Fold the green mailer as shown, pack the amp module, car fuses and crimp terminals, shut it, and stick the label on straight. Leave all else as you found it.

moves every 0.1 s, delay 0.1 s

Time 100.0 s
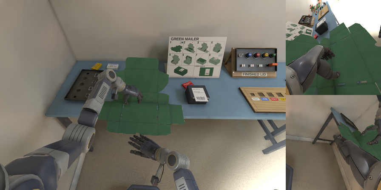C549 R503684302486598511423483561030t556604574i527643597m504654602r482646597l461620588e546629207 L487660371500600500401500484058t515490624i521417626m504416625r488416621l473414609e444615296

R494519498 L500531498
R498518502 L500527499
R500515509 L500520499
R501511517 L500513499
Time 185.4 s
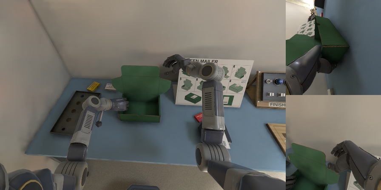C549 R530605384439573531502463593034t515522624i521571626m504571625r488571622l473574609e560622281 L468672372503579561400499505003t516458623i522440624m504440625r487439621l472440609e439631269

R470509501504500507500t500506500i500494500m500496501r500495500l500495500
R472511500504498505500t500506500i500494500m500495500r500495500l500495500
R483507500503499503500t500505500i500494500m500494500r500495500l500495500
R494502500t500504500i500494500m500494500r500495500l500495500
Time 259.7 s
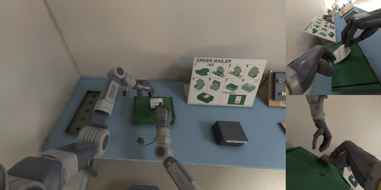C549 R522647351503550586502413550000t516542624i522552626m504554625r487548620l472550610e559635226 L509647370517599502403517482022t514472624i521435625m504435625r488434622l473432609e457616294

R500513495 L526505498
R500506498497500500500 L526510498
R500500501493500500500t502509497i499493497m500497499 L522514498
R501498502490500500500t500502499i500499499m500499500 L512514499
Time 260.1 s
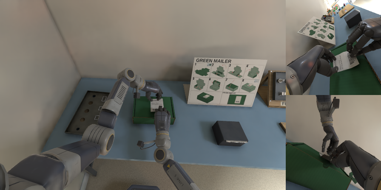C549 R522651349503553585502415553000t516542624i522552626m504554624r487549621l472550610e560635226 L520650370517599503403517482022t514472624i521435625m504435625r488434622l473432609e462615295

R501497503488500501500t500499500i500501500m500502500r500501500l500501500 L504513499
R500497504486500501500t500498500i500502500m500503500r500502500l500503500 L501512499
R500496506485500500500t500497500i500503500m500505500r500504500l500504500 L500515498
R500497507483500500500t500493500i500508500m500507501r500508500l500507500 L500516498
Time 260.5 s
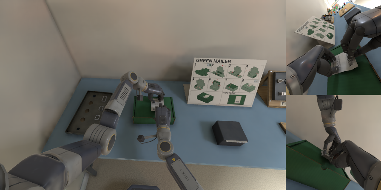C549 R522651351503568573503427568000t516540624i522554626m504556624r487550621l472551610e559635227 L522653371517598504403518482021t516471624i521435625m504435625r488434622l473432609e464615296

R501498508482500501500t500490500i500509500r500509500l500513500
R501498507482500501500t500490500r500509501 Lt499502501
R500499506482499500500t499493500i499503500r500506501l500507500 Lt498503502
R499499505483499500500t499496500i499500500
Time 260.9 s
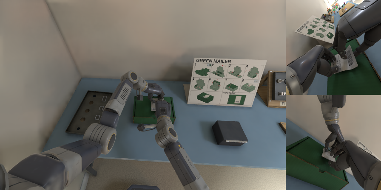C549 R523650354502585553503447585017t515530624i522563626m504562625r487561621l472564610e557636234 L522654371517599504403517482020t516470623i521435625m504435625r488434622l473432609e464614296

R500499503485500501500
R501499497491500501500 Lt498504501
R501499492t500500501 Lt497504501
R500499487t500500501
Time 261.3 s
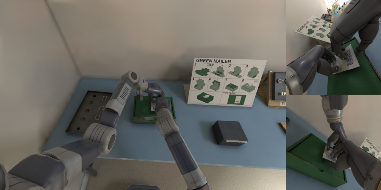C549 R522650353501593538503462593017t515530624i521562626m504562625r487562622l472565610e554636242 L522653371517599503403517482021t517470624i521435625m504435625r488434622l473432609e464614296

R500497483 Lt496504501
R503493478t500498501 Lt495505501
R509488479t500497500i500504500m500504500r500504500l500504500 L501514496t495509501i500496500m500496500r500496500l500496500
R523480483t500489500i500512500m500513500r500511500l501511500 L501504497t496510501
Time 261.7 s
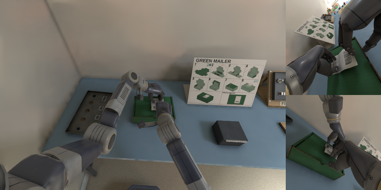C549 R523648345501593538503462593018t515529625i521562626m504562625r487563622l472565610e556636237 L522653371517599504403517482021t516471624i521435625m504435625r488434622l473432609e464614297

R538474487t500482500i500519500m500516500r500517500l501516500 L500494497t496511501
R546474489m500515500r500515500l501513499 L499490495t498511501
R548477490m500509500r500510500l500509499 L499490490t501503500
R549482493497500500500 L499493483500497503500t503496500
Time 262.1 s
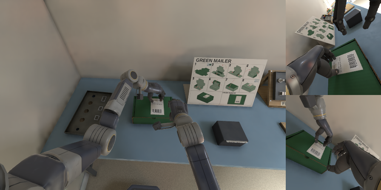C549 R539637338501593538503462593052t515513625i521581626m504580626r487580622l473581609e556635228 L522651368517599503403517482036t512481625i521431625m504431625r488430622l473428609e463615294

R550488498493500500500 L500495476499494507500
R552491504492500500500l500501500 L501497466497492510500t502496500
R554494507492500500500 L501499459496491511500
R554495509493500499500 L500500472498494508500
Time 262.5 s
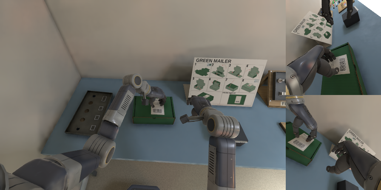C549 R562632339500596529504471596056t515511625i521582626m504582625r487583622l473584609e553636235 L522649356505600501404505472031t515477625i521431625m504431625r488430622l473428609e462621287

R549496510494500499500 L500499490
R529498507496500500500
R509499502 L499500500
hold
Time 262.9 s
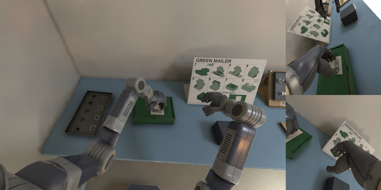C549 R579631342500598521503479598056t515511625i521582626m504582625r487583622l473585609e554634251 L522649352500600500405500469031t515476625i521431625m504431625r488430622l473428609e462624283

hold
hold
hold
R499501500 L500500499500499500500
